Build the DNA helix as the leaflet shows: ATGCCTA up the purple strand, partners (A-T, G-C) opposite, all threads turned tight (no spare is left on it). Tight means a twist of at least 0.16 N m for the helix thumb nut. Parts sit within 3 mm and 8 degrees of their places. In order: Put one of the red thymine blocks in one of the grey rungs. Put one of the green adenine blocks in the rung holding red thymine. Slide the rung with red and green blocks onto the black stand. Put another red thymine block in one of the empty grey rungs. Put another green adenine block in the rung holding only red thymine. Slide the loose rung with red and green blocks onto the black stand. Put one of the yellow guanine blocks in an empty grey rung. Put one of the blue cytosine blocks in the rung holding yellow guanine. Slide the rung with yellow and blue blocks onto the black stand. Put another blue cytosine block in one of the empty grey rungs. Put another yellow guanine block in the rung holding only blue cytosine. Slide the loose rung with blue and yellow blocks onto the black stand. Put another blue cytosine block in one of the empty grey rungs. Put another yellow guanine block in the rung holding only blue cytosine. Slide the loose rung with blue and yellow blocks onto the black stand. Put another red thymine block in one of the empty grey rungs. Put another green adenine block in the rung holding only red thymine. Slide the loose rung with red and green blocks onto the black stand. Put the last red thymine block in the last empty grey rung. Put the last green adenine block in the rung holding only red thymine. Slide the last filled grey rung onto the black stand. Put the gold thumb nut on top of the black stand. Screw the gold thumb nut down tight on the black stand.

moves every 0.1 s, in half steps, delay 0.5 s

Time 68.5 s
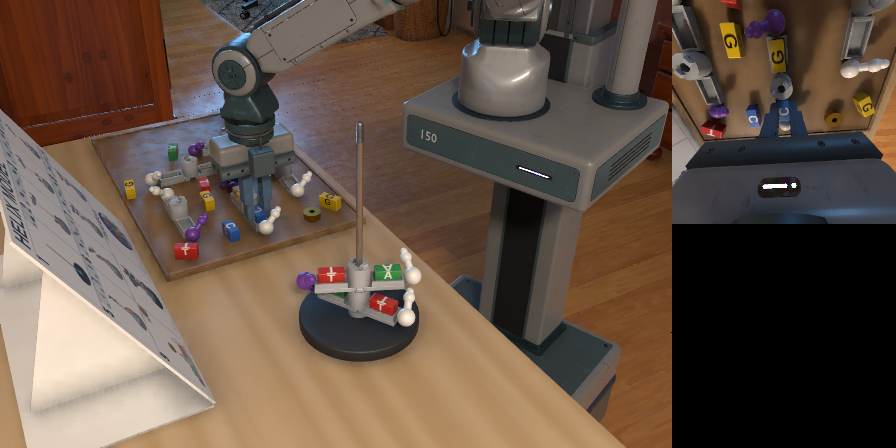C532 R470642488500600502588499547014e544538467

R501486498
R502472496505500503500e526498493
R500468500523500512500
R498474504539498520507
R498480504536498521500
R496484503524500515500
R498492504512500506500
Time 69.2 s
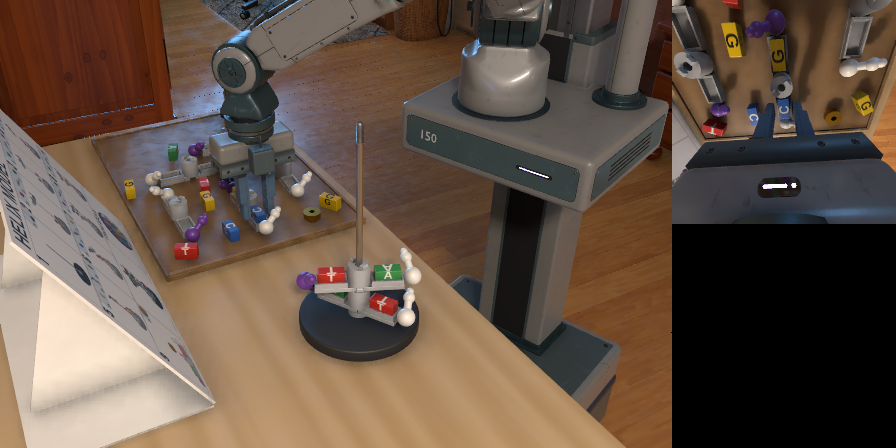C532 R470640488500600502588499547026e544537467

R499498502
R499500502502500501500
hold
hold
R500520500
